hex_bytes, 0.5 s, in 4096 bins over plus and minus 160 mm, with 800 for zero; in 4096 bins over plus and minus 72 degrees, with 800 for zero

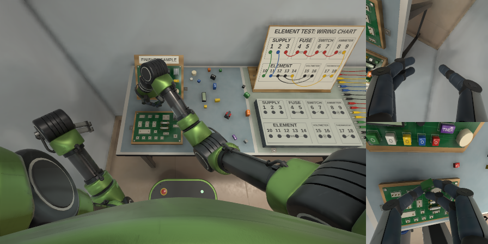R -126 698 419, 19 98 6, 98 -20 8, 8, tips 0 -14 144, 12 19 147, -12 3 142. L -418 652 261, 3 91 42, -93 18 -33, 48, tips 0 33 145, 12 -32 147, -12 -32 147. Base. Head 0 65. Camera 741, 0 91 42, 100 0 0

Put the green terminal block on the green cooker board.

6974BB8D98215A49CEFFF8008008008008008008008008008008008008008008009F1800800800800800800800800800800800800800800
